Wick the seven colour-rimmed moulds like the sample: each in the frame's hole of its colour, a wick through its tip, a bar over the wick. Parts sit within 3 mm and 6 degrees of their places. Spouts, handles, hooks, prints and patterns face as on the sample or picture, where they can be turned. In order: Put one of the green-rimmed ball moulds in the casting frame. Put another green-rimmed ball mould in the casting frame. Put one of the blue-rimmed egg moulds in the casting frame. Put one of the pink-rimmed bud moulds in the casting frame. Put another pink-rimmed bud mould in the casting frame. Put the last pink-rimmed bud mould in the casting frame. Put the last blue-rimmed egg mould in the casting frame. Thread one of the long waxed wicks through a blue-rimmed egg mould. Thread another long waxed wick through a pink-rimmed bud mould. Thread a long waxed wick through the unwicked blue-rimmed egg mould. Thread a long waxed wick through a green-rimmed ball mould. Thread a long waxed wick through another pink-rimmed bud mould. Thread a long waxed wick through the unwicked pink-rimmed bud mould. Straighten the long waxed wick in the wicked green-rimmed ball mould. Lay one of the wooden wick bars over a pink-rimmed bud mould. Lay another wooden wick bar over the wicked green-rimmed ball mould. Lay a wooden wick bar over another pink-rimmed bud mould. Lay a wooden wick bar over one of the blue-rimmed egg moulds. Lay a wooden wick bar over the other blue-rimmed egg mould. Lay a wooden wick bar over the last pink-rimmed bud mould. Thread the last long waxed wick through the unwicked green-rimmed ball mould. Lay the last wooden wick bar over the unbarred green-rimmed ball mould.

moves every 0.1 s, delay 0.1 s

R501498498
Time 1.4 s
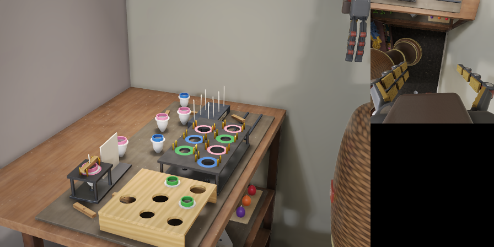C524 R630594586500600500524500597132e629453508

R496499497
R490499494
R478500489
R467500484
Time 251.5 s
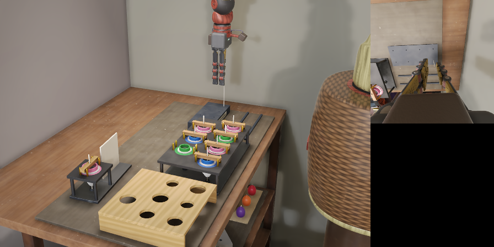C524 R535635651500600500538500593024e580492589

hold
hold
R500498498
R500498497
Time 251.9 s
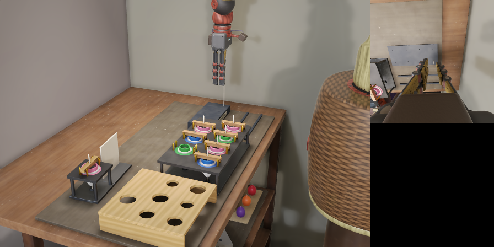C524 R535635651500600500538500593024e580492589

hold
hold
hold
hold
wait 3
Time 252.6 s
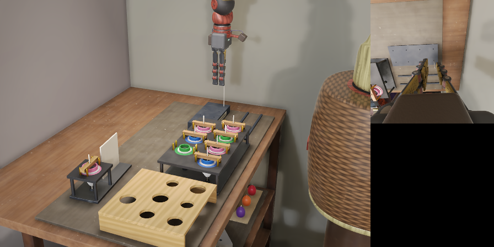C524 R535635651500600500538500593024e580492589

hold
R500497498
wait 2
R501498498
hold
R501499499500500500492
R504502500
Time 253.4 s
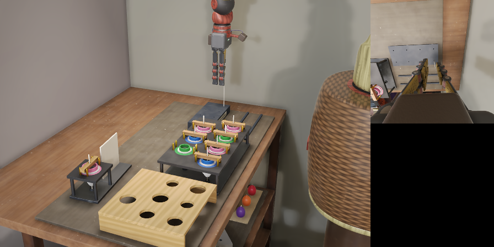C524 R535635651500600500538500593024e580492589

R507505501
R508512502
R506516502
R504516500
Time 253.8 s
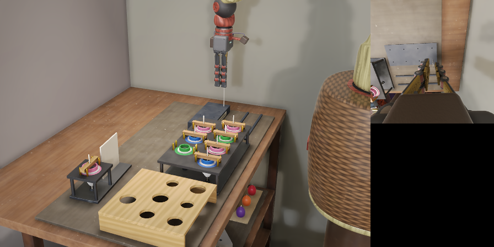C524 R537639652500600500538501593016e580494590

R501510499
R501504498
hold
hold
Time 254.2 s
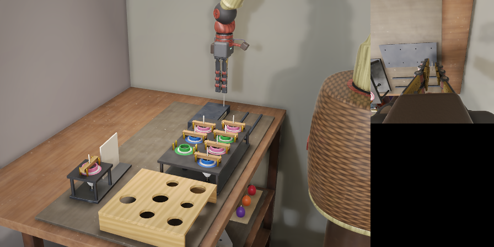C524 R537643652500600500538500593016e579497592

hold
R501499499500500500484
R500499499
hold
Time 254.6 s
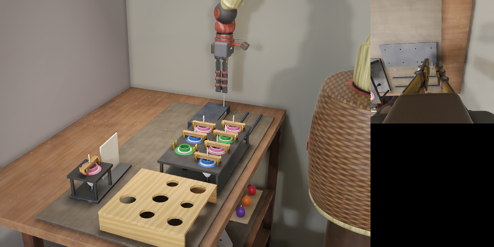C524 R538643652500600500538500593016e579497592

hold
hold
hold
hold
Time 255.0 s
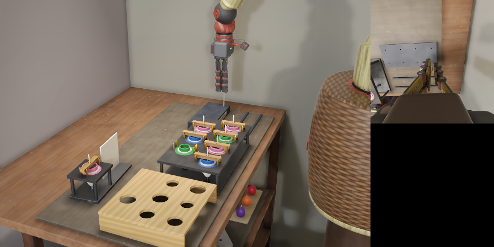C524 R537643652500600500538500593003e579497592

hold
hold
hold
R501497499
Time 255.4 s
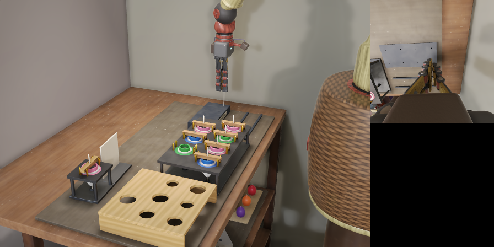C524 R537643652500600499538501593001e579497592

R501491499
R501483498
R500471496
R498464490
